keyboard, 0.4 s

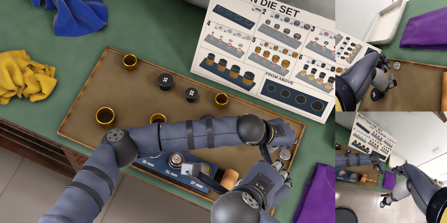R 155 925 244, 0 100 0, 65 0 76, 96, tips 15 -12 123, 21 106 124, 4 106 125, -13 107 122, -28 104 102. L 289 1275 452, -1 100 -1, -95 -1 -32, 7, tips 18 -31 106, 18 -62 108, 7 -44 74, -10 -40 66, -21 -39 59. Camera 1321, 0 91 41, 100 0 0

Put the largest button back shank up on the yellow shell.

L> d30 f24 w2
